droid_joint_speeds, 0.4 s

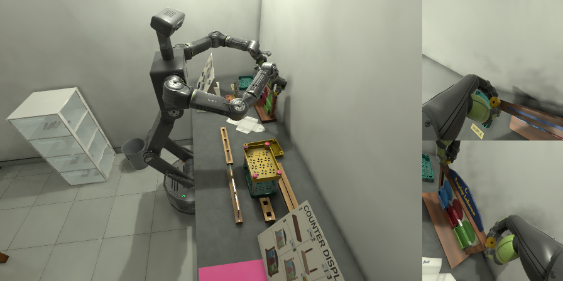R joints 71 17 -57 75 54 -74 16, 618 -31 213, 0 -1 -100, 85 53 0, 20, tips 15 27 124, 24 62 125, 6 62 124, -11 43 56, -22 42 51. L joints 93 37 -94 83 56 -89 93, 611 267 217, 0 0 -100, -69 -72 0, 19, tips 16 -28 124, 24 -62 125, 7 -63 125, -10 -43 56, -22 -42 51. Torso joints 451. Base. Camera 188 -1118 925, 1 72 -69, 99 -9 -8

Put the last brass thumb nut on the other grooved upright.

[-0.03, -0.01, -0.02, 0.02, -0.07, 0.00, 0.10, 0.94, 0.000, 0.000, 0.000, 0.000, 0.000, 0.000, 0.000, 0.000, 0.000, 0.000, 0.000, 0.000, 0.000, 0.000, 0.000, -0.03, 0.02, -0.01, 0.01, -0.02, 0.06, -0.04, 0.95, 0.000, 0.000, 0.000, 0.000, 0.000, 0.000, 0.000, 0.000, 0.000, 0.000, 0.000, 0.000, 0.000, 0.000, 0.000, 0.000, 0.000, 0.000, 0.000]
